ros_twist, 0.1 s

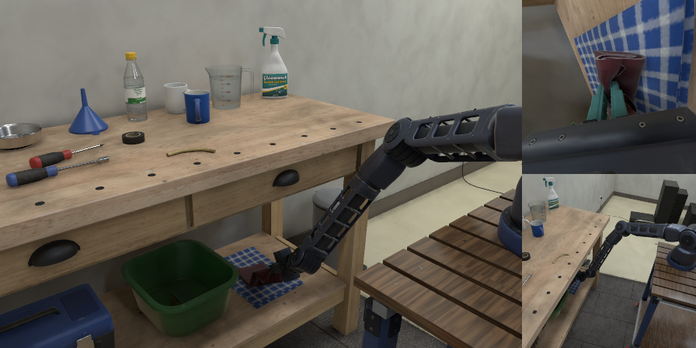R 993 -119 74, 80 -3 -60, -59 4 -80, 8. Camera -74 772 1021, 73 -57 -38, -62 -79 0

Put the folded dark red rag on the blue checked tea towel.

twist: {linear: {x: 0.000, y: 0.000, z: 0.000}, angular: {x: 0.00, y: 0.00, z: 0.00}}
gripper: {position: 0.004}
